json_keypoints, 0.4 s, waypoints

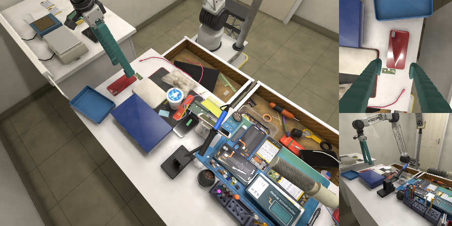R 800 -4 109, -12 0 -99, 0 -100 0, 88. Camera 1013 578 728, -28 -34 -90, -71 70 -4
{"arm": {"points": [813.6, -4.2, 228.4, 799.6, 49.9, 109.1, 799.6, -58.5, 109.2]}}

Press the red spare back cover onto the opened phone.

{"arm": {"points": [821.6, -5.7, 205.6, 806.2, 36.5, 86.6, 806.2, -47.9, 86.6]}}
